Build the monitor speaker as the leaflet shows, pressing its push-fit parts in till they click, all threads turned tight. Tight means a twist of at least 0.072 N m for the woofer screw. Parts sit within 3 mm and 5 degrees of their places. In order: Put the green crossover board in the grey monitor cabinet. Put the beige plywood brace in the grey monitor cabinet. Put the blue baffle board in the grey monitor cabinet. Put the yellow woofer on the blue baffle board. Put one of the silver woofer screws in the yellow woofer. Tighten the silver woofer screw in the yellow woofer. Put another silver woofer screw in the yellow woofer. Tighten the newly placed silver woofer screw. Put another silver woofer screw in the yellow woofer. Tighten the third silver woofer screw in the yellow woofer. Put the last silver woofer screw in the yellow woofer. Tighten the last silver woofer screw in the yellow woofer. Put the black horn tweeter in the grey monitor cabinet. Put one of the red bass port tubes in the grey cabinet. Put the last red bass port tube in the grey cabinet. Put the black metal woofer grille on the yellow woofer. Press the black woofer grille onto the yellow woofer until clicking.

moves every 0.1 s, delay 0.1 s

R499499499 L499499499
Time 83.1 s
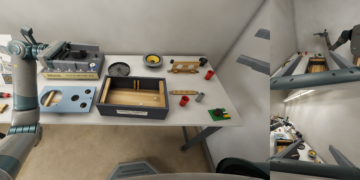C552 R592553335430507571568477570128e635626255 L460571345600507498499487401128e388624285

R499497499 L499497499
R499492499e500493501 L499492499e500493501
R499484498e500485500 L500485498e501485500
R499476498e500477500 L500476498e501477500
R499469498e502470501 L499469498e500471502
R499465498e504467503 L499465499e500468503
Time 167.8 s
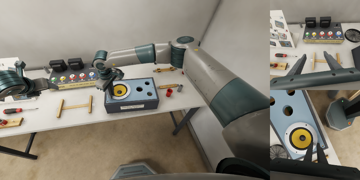C552 R464650353500600500457500410016e548567344 L380631349480582554594500535078e338569249

hold
hold
hold
R501499499500503500500
R501499499500523500500
R501499499500546500500
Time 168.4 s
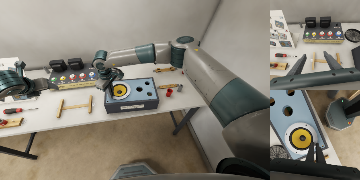C552 R464650353500600500456500410008e547567344 L380631349480582554594500535078e338569249

R501499499500564500500
R501499499500573500500
R501499498501576500500
R501499498501577500500e500514497
R501499498500577500500
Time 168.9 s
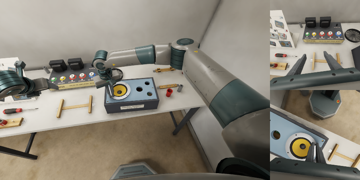C552 R464650353500600500406500467008e548569344 L380631349480582554594500535078e338569249

R500499498500577501500
R500499498500577501500
R500499498500577501500
R500499498500578501500
R499499498500578501500
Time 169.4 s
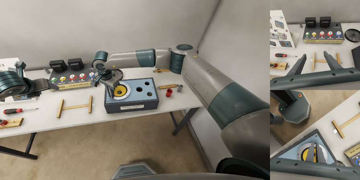C552 R464651353501600500424500565008e548574343 L380631349480582554594500535078e338570249

R499499499500578501500
R499499499500577501500
R499499499501577501500
R499499499501577501500
R499499499501577501500
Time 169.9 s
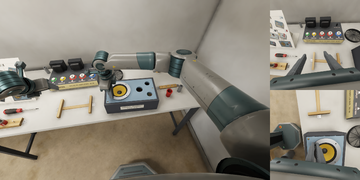C552 R464651353501600500518500598008e548579342 L380631349480582554594500535078e338570249

R499499500501578501500
R499499500501578501500
R499499500501578501500
R499499500501577501500
R500499500501577500500
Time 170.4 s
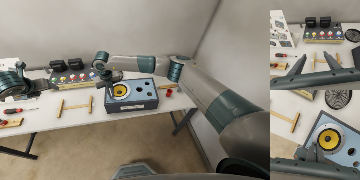C552 R464651352501600500594500533008e548585340 L380631350480582554594500535078e338570249

R500498500501577500500
R500498500501578500500
R500498500501578500500
R500498500501574501500
R501498500501554501500
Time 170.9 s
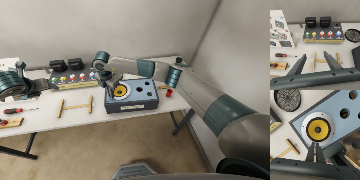C552 R464651352501600500576499435008e547593337 L380631350480582554594500535078e338570249

R501498500500528501510
R501498500500490500508
R501498499500458500500
R501499499500437500500
R501499499500427500500
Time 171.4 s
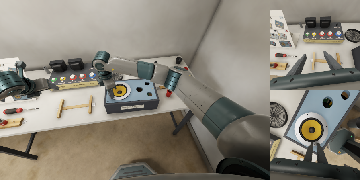C552 R464651353500600500554500416016e547595336 L380631350480582554594500535078e338570249

R501499499500424500500
R502499499500423500500
R502498499500423500500
R501498499500423500500
R501498499500423500500
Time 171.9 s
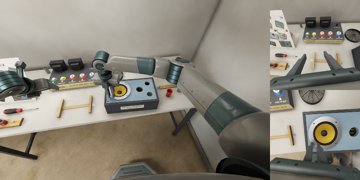C552 R464651353501600500600499501016e548587339 L380631350480582554594500535078e338570249

R501499499499422500500
R501499499499422500500
R501499500499422500500e500489503
R501499499500423501500
R502499499500423501500
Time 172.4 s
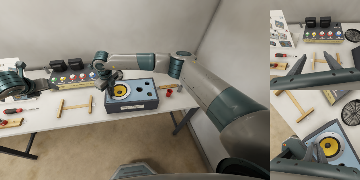C552 R464651353501600500549500587016e548580342 L380631349480582554594500535078e338570249

R502499499500423500500
R501499499500423500500
R501499499500423500500
R500498500500423500500
R501499499500422500500
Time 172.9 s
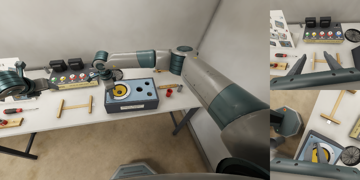C552 R464651353500600500449500586016e549575343 L380631349480582554594500535078e338570249

R501499499500422500500
R502499499500422500500
R501499499500423500500
R501499499500423500500
R501499499500423500500
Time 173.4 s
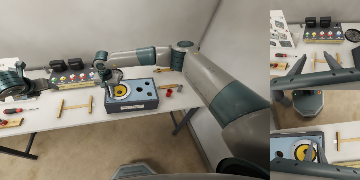C552 R464651353500600500400500499016e548571344 L380631349480582554594500535078e338570249

R501499499500423500500
R501499499500426500500
R502499499500446500500
R501499499500468500500
R501499499
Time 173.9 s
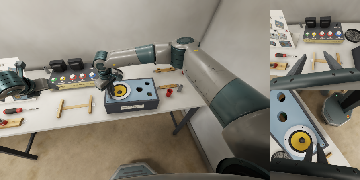C552 R464651353500600500446500416016e548567344 L380631349480582554594500535078e338570249

hold
hold
hold
R501499499500500500484
hold
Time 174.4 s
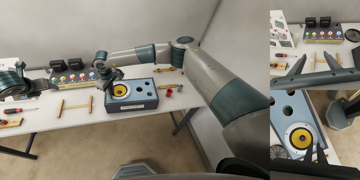C552 R464651353500600500456500410016e548567344 L380631349480582554594500535078e338570249

hold
hold
R501499499501504500500
R501499499501523500500
R501499499501546500500
R501499499500564500500
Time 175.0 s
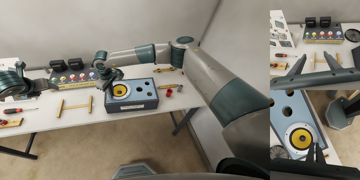C552 R464651353500600500452500412007e547567344 L380631349480582554594500535078e338570249

R501499499500573500500
R501499498500576500500
R501499498500577501500
R501499498500577501500
R500499498500578501500
